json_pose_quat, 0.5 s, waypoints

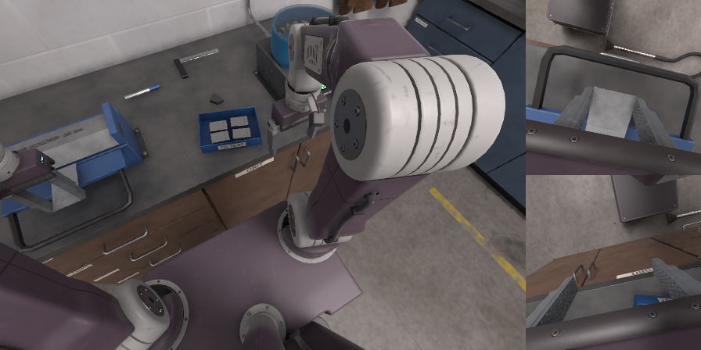R 274 -269 136, 0 0 -100, 0 100 0, 110. L 390 289 130, -4 -1 -100, 0 100 -1, 59. Camera -3 -30 624, 41 -22 -89, -48 -88 0
{"right": {"position": [0.274, -0.269, 0.136], "rotation": [0.001, 0.000, -1.000, 0.000], "gripper": 0.110}, "left": {"position": [0.390, 0.289, 0.130], "rotation": [0.018, 0.001, -1.000, 0.003], "gripper": 0.059}}

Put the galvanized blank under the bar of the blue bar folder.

{"right": {"position": [0.274, -0.270, 0.136]}, "left": {"position": [0.391, 0.299, 0.128], "rotation": [0.017, 0.001, -1.000, -0.002], "gripper": 0.053}}
